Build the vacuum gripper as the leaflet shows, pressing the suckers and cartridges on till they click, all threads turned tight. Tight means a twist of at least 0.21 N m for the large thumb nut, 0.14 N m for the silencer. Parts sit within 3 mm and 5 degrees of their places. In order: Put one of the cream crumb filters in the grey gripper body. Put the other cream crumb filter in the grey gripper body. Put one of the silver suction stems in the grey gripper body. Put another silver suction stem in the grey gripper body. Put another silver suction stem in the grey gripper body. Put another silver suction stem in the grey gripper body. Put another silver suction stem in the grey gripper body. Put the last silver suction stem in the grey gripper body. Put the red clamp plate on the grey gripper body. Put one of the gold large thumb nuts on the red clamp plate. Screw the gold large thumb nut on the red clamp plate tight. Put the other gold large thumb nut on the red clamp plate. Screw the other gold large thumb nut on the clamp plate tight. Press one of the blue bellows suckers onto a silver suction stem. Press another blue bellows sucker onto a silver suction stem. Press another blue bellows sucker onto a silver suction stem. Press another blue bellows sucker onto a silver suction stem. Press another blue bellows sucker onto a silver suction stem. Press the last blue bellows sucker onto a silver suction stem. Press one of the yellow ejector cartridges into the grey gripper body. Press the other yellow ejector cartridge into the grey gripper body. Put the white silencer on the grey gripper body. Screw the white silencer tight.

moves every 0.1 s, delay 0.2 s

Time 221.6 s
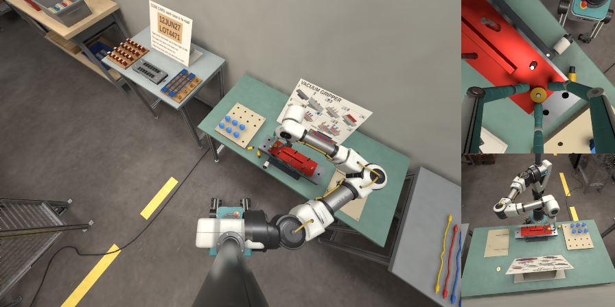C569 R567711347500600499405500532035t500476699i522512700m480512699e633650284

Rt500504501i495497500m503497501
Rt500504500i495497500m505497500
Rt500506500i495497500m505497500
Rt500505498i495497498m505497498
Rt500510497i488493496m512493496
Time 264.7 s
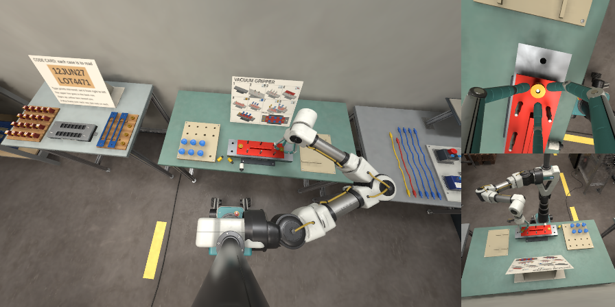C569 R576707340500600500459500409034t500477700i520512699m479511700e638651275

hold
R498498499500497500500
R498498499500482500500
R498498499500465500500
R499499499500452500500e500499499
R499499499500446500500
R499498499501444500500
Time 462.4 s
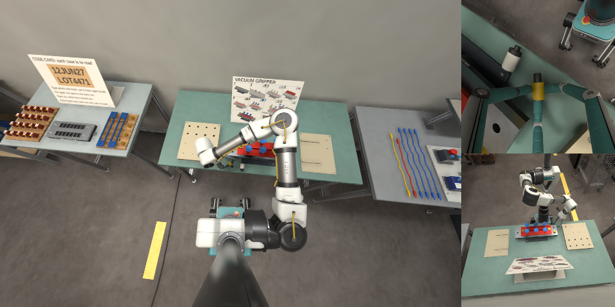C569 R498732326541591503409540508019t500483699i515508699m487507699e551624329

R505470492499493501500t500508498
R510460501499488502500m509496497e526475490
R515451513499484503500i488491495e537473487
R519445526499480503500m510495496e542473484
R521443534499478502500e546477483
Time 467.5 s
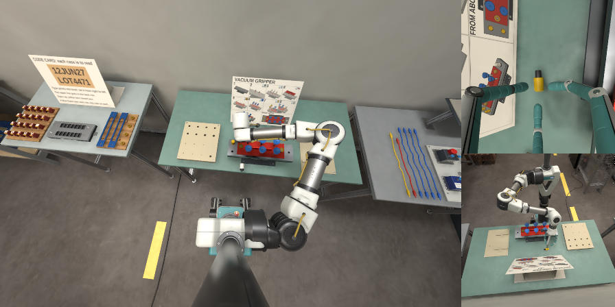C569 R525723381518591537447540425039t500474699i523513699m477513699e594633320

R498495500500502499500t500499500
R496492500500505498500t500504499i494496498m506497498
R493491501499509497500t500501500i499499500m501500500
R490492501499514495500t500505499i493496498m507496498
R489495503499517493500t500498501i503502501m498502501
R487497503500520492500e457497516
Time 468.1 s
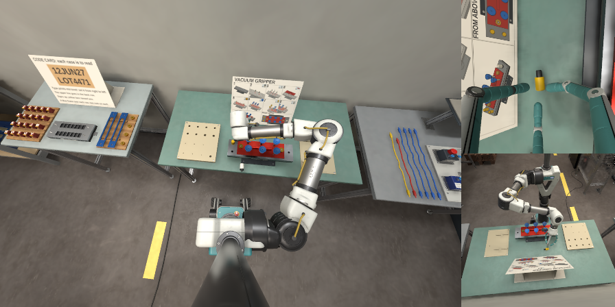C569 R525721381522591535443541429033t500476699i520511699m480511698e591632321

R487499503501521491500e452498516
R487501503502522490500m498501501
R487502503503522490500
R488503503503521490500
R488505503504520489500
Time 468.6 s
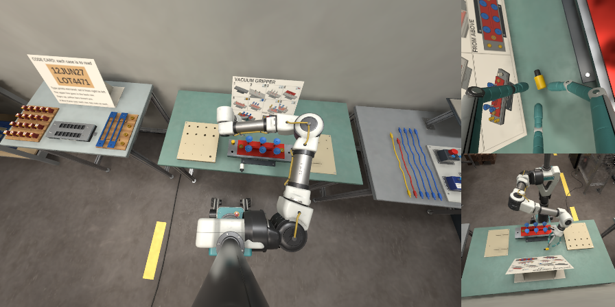C569 R522720382541587526431548447038t500475699i522513699m478513699e574630327

R489505503505520489500
R489507503506520488500
R491507503507519488500
R492509503507517488500
R495509503507515489500
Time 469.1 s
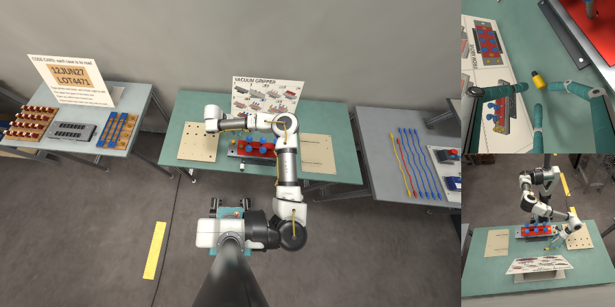C569 R519722383560578516427562471038t500475699i522513699m478513700e555634331

R498510502506512491500
R501509502505508494500
hold
R501502500502502498500
hold
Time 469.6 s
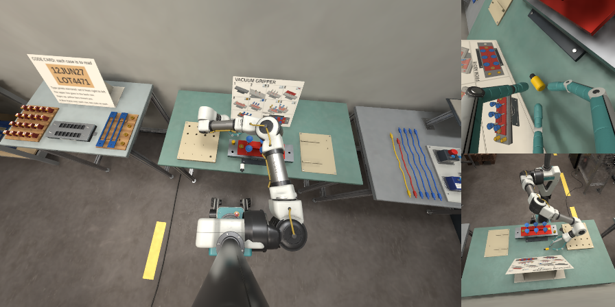C569 R519725384572569510432572489038t500475699i522513699m478513700e541641331

hold
R500499499500500500500
hold
R502501499
R506506500e502502500
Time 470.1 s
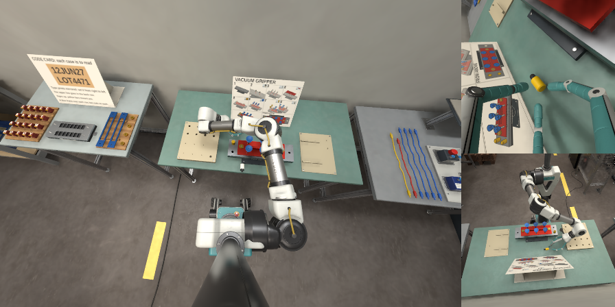C569 R520726384573568510433573491038t500475699i522513699m478513700e540642332

R512512500
R518517501500501500500
R519518501
R517515501
R512510501
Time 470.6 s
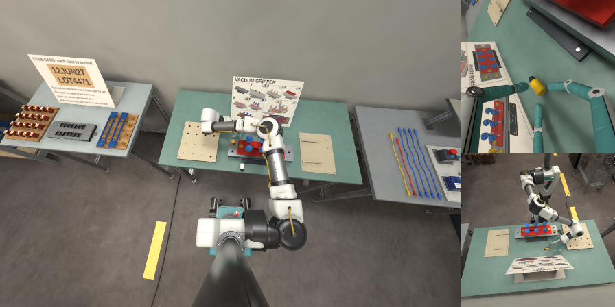C569 R524731385573568509432573491038t500475699i522513699m478513700e542644332

hold
hold
hold
Rt500505500i496499501m505499500
Rt500511500i491497501m509496501
Rt500512500i490496501m510496501
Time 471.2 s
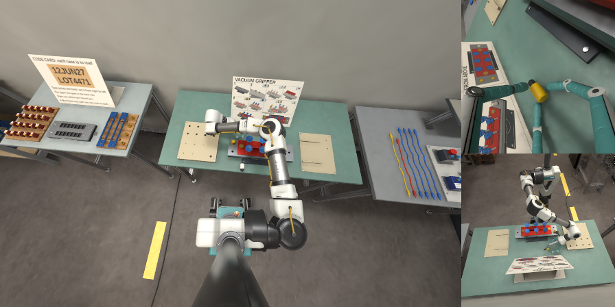C569 R528734385573568509432573491036t500475699i522511699m479510699e546646333

Rt500503499i496500499m504499499
Rt500505497i492497496m507497496
Rt500507497i490495495m510495495
Rt500510497i488494496m512494496
Rt500510497i487493496m513494496
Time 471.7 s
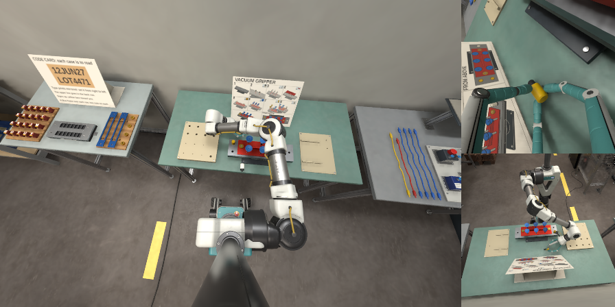C569 R528734385573568509432573491022t500482699i516508699m485507699e546646333

hold
hold
R499491498
R498482498499499500500
R497469495495497501500
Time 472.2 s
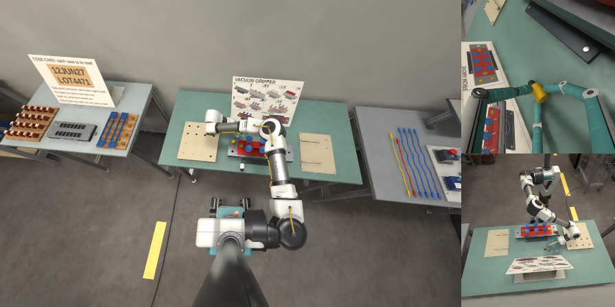C569 R528734385573568509432573491020t500483698i515507699m486507699e545646333

R495461492490494502500t500505499i485494495m514495495e504469496
R494460488485491504500e502462495
R492463485482489505500e501465495
R491469483480488505500m514496495e502470494
R490473483479487506500e501472494
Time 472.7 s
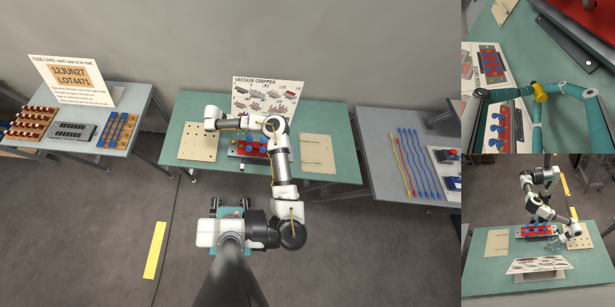C569 R526724383571570507432571481017t500486698i515507699m486506699e547637332

R490476483479487506500e501478494
R490478483480487506500i485495495e503483495
R491480483480486507500e500481495
R491482484480486507500e502483494
R491482484481486508500e504485495
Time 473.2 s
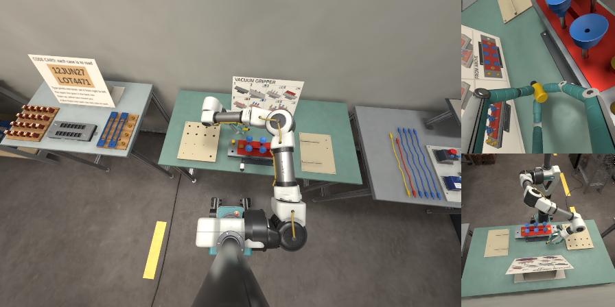C569 R523714377564577499433555451017t500487698i515507699m486506699e548626330

R490483483481486508500t500504499i484496495m515497495
R491485483481486509500e507494498
R491486484482485509500e503489496
R491486484482485509500e503490496
R491487483483485509500e504494498
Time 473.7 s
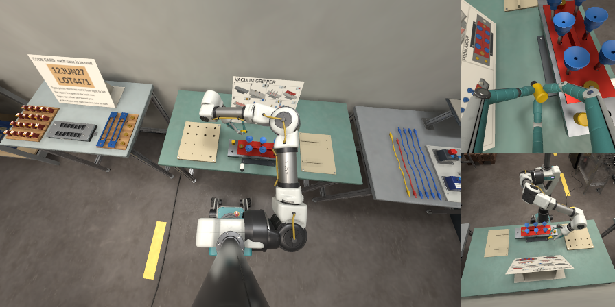C569 R519707369557582489441531426017t500487698i515507699m486507699e550620327

R491488483483485510500m515497495e507497499
R491489483483485510500i484496495e502492497
R491489483483485511500t500503500e503493497
R490490483483485511500
R490491484484485512500
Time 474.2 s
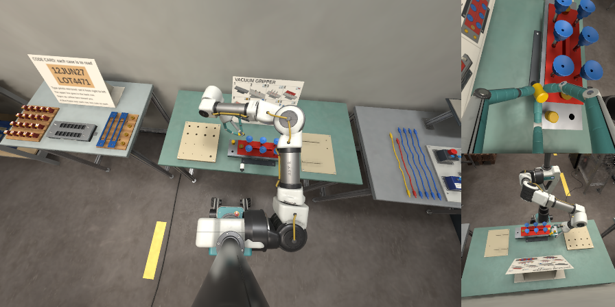C569 R515703362548585480456504410017t500487698i515508699m487507699e552616326

R491492484485484512500
R491493483485484512500m515497495
R491494483485484512500
R491496483485484513500
R491496484486484513500t500502499e509510503
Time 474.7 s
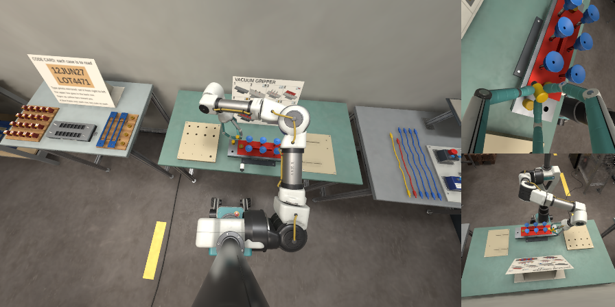C569 R511699355540587471478478405017t500487698i515508699m487507699e556616325

R491498483486484514500i483497494e510509502
R491499483486485514500e508512504
R490502483487485515500m515498495
R491505483487485515500
R492510484489485514500m516498495
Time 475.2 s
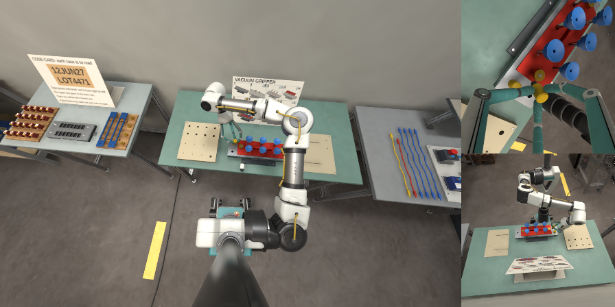C569 R507698348531587461505458409017t500487698i515508699m486507699e560619327

R492513486490486513500
R493517489492490510500t500501500
R495519492494493507500
R497514495
R499508497
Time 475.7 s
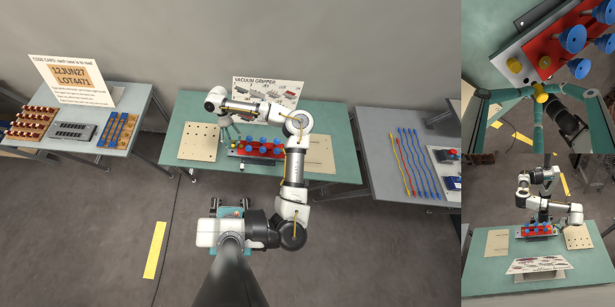C569 R503703342524585453532448421018t500487698i515508699m486508699e564627329

hold
R499500499
hold
hold
R499500498501500502500e505499499
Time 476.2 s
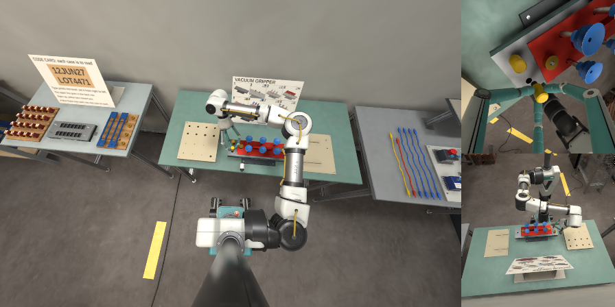C569 R503707341522585452536447423018t500487698i515508699m486508699e564631330

R499501498502500505500e511499498
R500504497502500507500
R500506497502500508500
R500508498
R499509498501500504500
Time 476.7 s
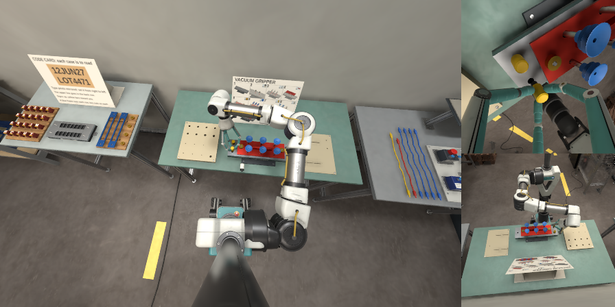C569 R502708341518586453538450422018t500487698i515508699m486508699e567630329

R499509499
R499508499
R499505499
hold
hold
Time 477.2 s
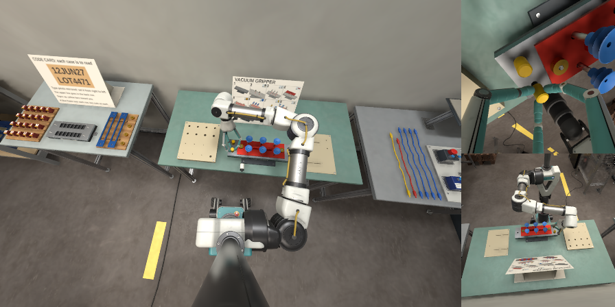C569 R502711341514588454541452422018t500487698i515509699m487508699e571633329

hold
Ri487496496m512498496
Ri496499499m504499499
Rt500499500i501500500m499500500
Rt500498500i501501500m499500500
Rt500497500i501501500m499501500
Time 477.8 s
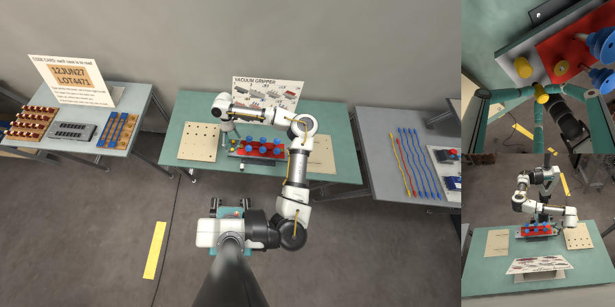C569 R502712341514588454541453422019t500487698i516510699m486509699e571633329

Rt500497500i502501500m499501500
Rt500496500i503502500m497502500
hold
Rt500496501i501500500
Rt500496501m498501500
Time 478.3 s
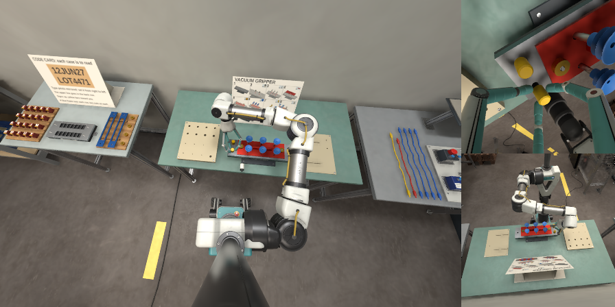C569 R502712341514588454541453422027t500482698i519512699m483510699e571633329

Rt500496501
Ri501500501
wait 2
R499492500
R498483501501500500500t500502501i497498500m501499501e499490498
R498469501504500501500t500504501i495497500m503498501e505480495
R499461499509500503500t500505500i495497500m504498500e512473491
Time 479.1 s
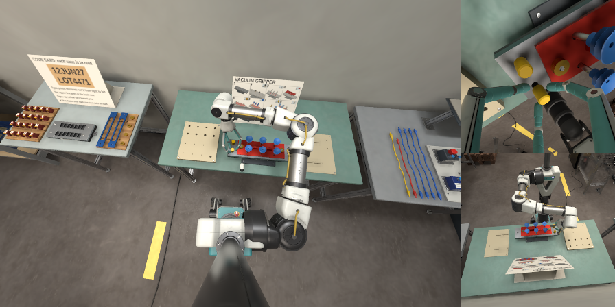C569 R502711341514588454541452422033t500477699i521512700m480512699e571633329

R500464496514500504500t500506500i495497500m505497500
R502475494519500506500t500506500i495497500m505497500
R502489492521500506500t500505500i495497500m504497500
R502499491522500507500t500506500i495497500m505497500
R502506491521500506500t500506500i495497500m505497500e532490484
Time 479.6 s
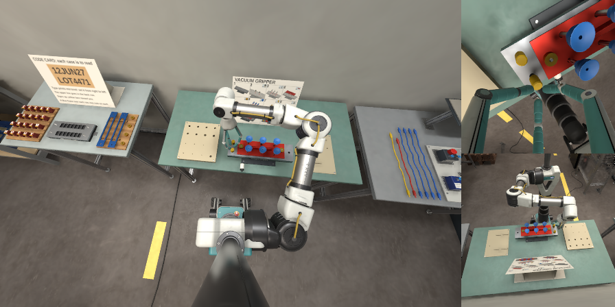C569 R502700342509595469542468415017t500486700i513507700m486508700e576624325

R501509491520500506500t500506500i495497500m505497500
R501510492516500505500t500506500i495497500m505497500
R500510493512500504500t500505500i495497500m505497500
Rm505497500
R499504497t500505498i494496498m505497498
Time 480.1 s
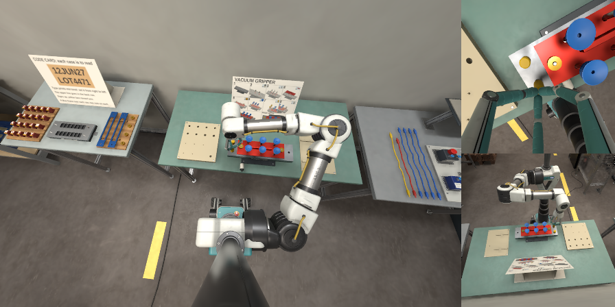C569 R503703341502600496544496410001t500494700i506503700m493504700e588620319

R498504498t500507498i492495497m507496497
R499507499i493496497
R499510499t500507497i492495496m507496497
R499511499t500506498i493496497m506496498
R499513498i493496497m506496497
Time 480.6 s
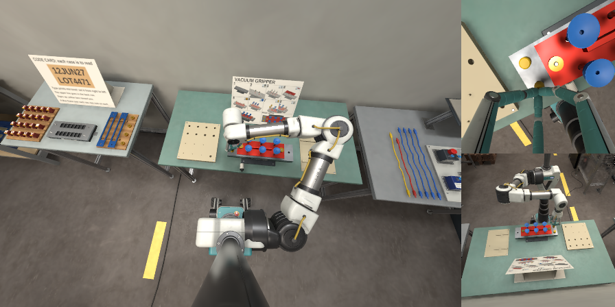C569 R502706340500600500544500410000t500495701i505503700m495503700e590620319

R499515498t500510497i489493496m511494496
R500515498t500510496
R500517498m510494496
Ri489494496
R500513498
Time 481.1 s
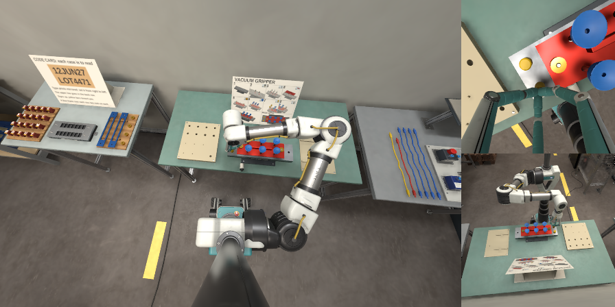C569 R502709341500600501544501410000t500495700i504502699m495503700e590622320

hold
hold
R500508497
R500505497
R500501497
R500498497e503498498
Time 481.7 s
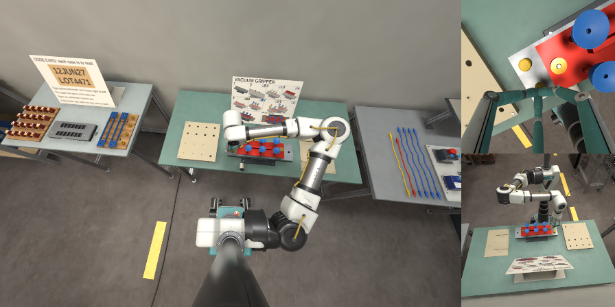C569 R502709342500600501544501410000t500495700i505502699m495503699e590623321

Rt500504498i495498498m504498498e502497498
R499498497t500492499i506504499m493504499
Rt500484500i514508500m486508500
Rt500484500i514508500
Ri510506501m491505501
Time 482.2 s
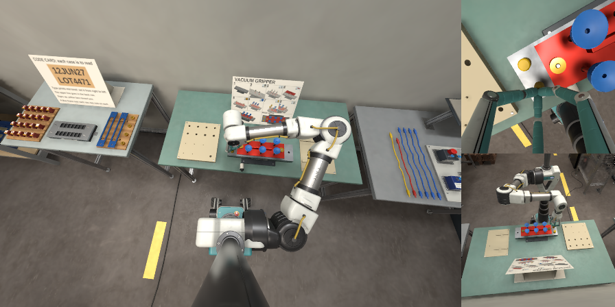C569 R502709341500600500544500410000t500494699i505503699m494503699e590622319

Rm497502500
hold
R499500499
R500504499
R500509498
R500513498
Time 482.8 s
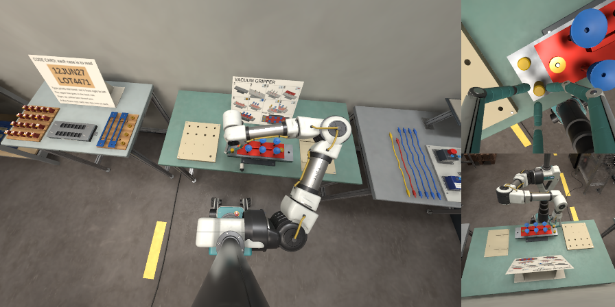C569 R502709340500600500544500410032t500478699i519511699m481511699e590622319

R500514498
hold
R499505498
hold
Rt500502500i498499500m502499500
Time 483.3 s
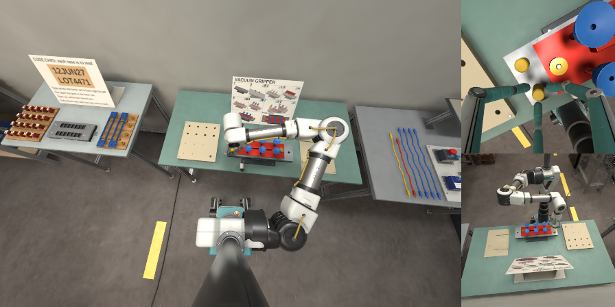C569 R503713340500600500544500410032t500478699i519511699m481511699e591625320

R499500499t500504500i496498500m504498500
Rt500504500
Rt500504500i496498500m504498500
Rt500501500i499500500m501500500
Rt500505499i494496498m506496498
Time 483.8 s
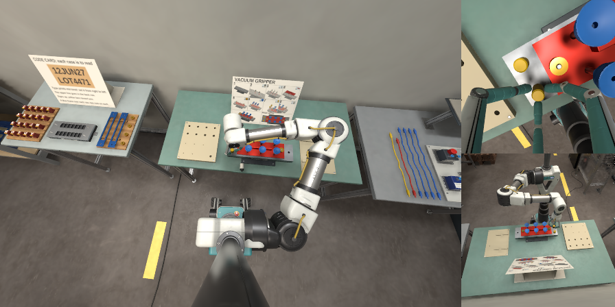C569 R503714340500600500544500410024t500481699i516509699m484509699e590625320

Rt500509497i488493496m512493496
Rt500507498i491494497m508495497
Ri491494497m507496498
R499497499t500508498i489493496m509495497
R499495499t500510497i487492495m511494496
hold
R499495499t500510496i486491494m512493495
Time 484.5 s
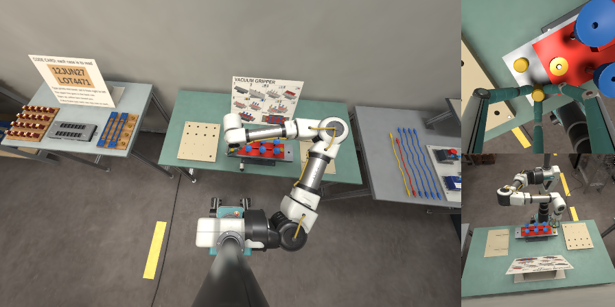C569 R503714340500600500544500410017t500484699i513508699m488507698e590625320

Rt500512495i484490493m514492494
Rt500514495i482489492m516491493
Ri481488492m517490493
hold
Rt500507498i490494497m509495497
Rt500500499i500501500m500501500
Rt500499500i501501500m499501500
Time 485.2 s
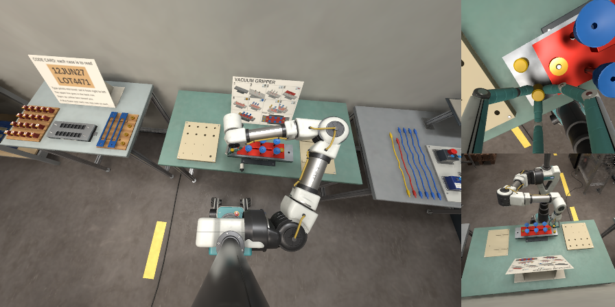C569 R503714340500600500544500410016t500485698i513508699m489507698e591625320

Rt500498500i501500500m498501500
Rt500498500i501500499
Rt500497500i502501499m498501499
Rt500498500i503501499m498501499
Ri503501500m496502500
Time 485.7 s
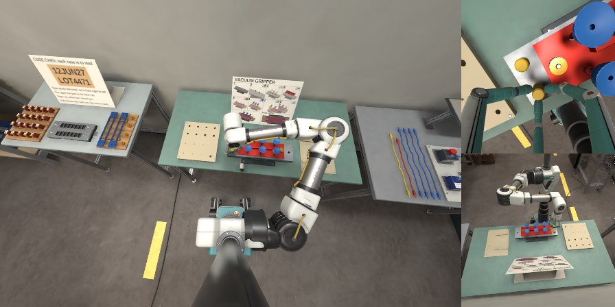C569 R503713340500600500544500410022t500482698i515510699m486508699e591625320

Rt500498501m496502501
Ri502501501
R499495499t500498501m498501501
R499487499
R499481495t500499500
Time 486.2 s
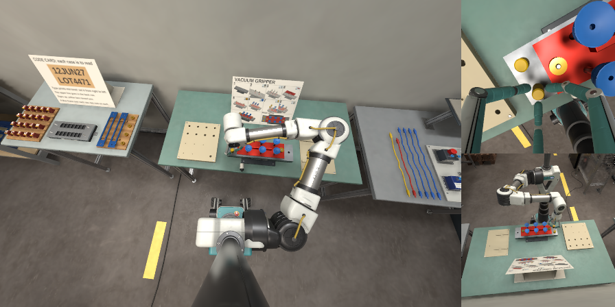C569 R503713340500600500544500410029t500479699i519511699m482511699e591625320

R498480488e503488494
R500485476499497499500t500497500i502501500m497501500e503489494
R504491463496492498500e505492494
R509499457494487497500m498501500e509499495
R515507460491482497500e512508497
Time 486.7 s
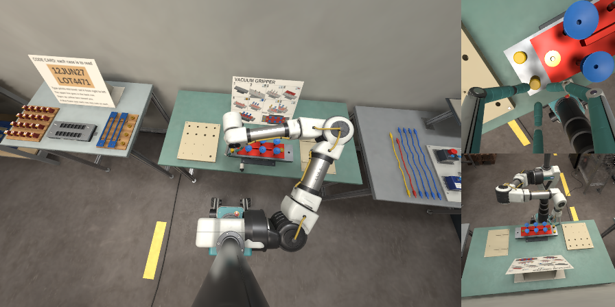C569 R503707335500600499545499411034t500477699i520512700m480512700e591621318

R519516467489479497500e512514499
R521522475488478497500
R522526482488478497500
R521528486488479498500
R518529490490482499500
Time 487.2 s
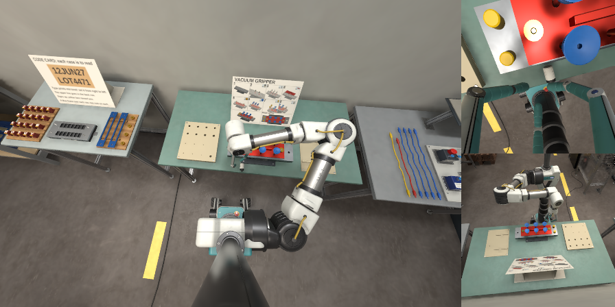C569 R510712321506599488566487426036t500475699i521512700m479512700e594623317

R514527493493487499500
R509521496496492500500
R504511497498496500500
hold
hold
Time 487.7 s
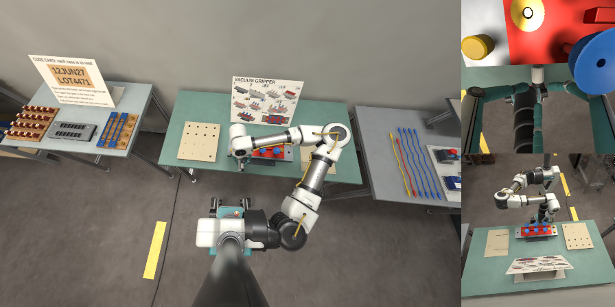C569 R517722317511597478580478444036t500475699i521512700m479512700e597632319

R499500499
hold
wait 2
R499505499
R500512499e502505500
R500521498e500511502
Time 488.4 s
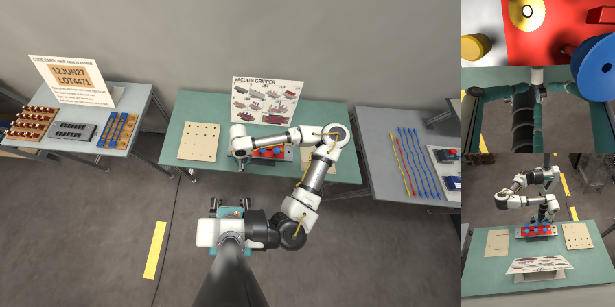C569 R517723317511597478580478444036t500475699i521512700m479512700e597633319

R500526497e502513502
R500525496
R500519497
R500511498
hold
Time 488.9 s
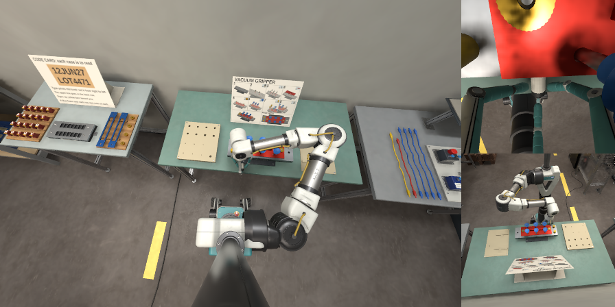C569 R517732316511597477580478444036t500475699i521512700m479512700e597637319

hold
Rt500503500i497498500m503499500
Rt500505500i495497500m504497500
Rm504497500
Rt500505500i495497500m504497500
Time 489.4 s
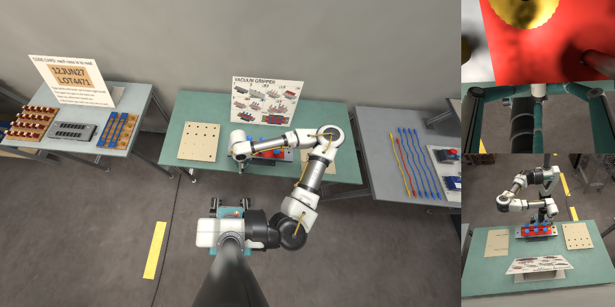C569 R518734316511597477580478444033t500477699i520511700m480512700e597639320

Rt500501499i498499499m502499499
Rt500505498i493495497m507496497
Rt500509497i488492495m512493496
Rt500512497i486491495m514492496
Rt500511497i486492495m513493496
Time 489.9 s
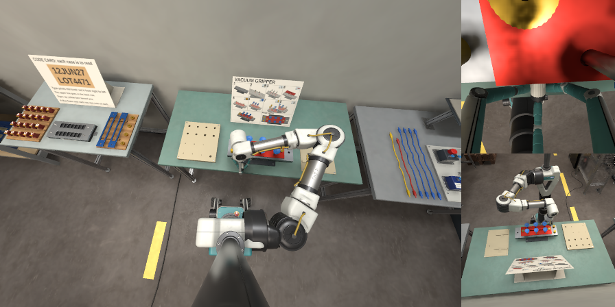C569 R518734316511597477580478444026t500480699i517510699m483510699e597639320

hold
hold
R499494499
R499489499
R496487499
R493487499
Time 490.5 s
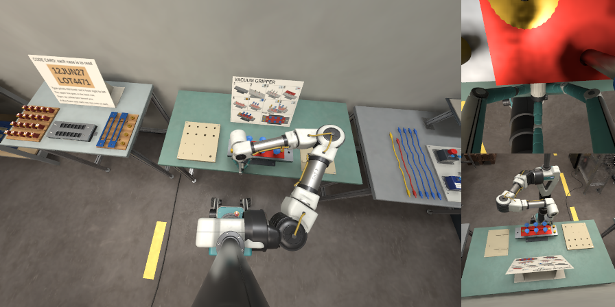C569 R518733316511597477580478444024t500481699i516510699m484509699e597639320

R493484499
R494478500
R498467499500502500500e502482494
R503456500500504500500e509475489
R511444501501508499500i487491495e517468481
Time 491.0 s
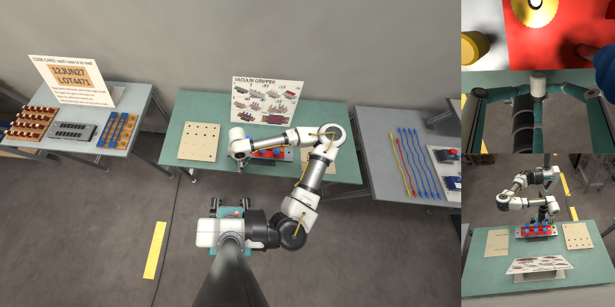C569 R516727316511597478580478444024t500481699i516510699m484509699e596636320

R519437503502513499500e526466473
R527438504503518499500
R532444506504522499500
R535453507504524499500
R536461508504525500500
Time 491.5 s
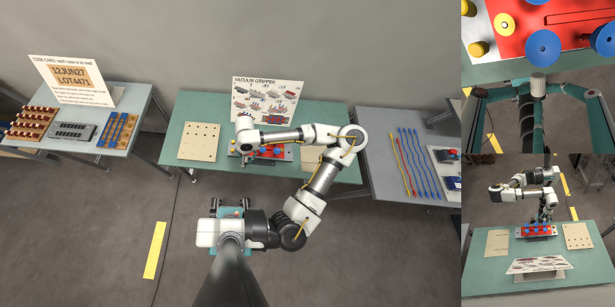C569 R522705318508597479570480432024t500481699i516509699m484509699e603624312

R536468508503526500500e535494462
R536473509503526500500
R537477510502526500500
R537481511502525500500
R537485511502525500500
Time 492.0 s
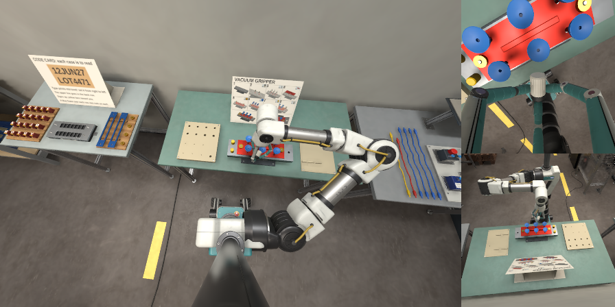C569 R536690322500598482542484411024t500481699i516509699m484509699e617619297

R537488512501525500500
R536491513501526500500e522511472
R537494514501526500500e521512472
R537497516501526500500e519511473
R537500516500525501500
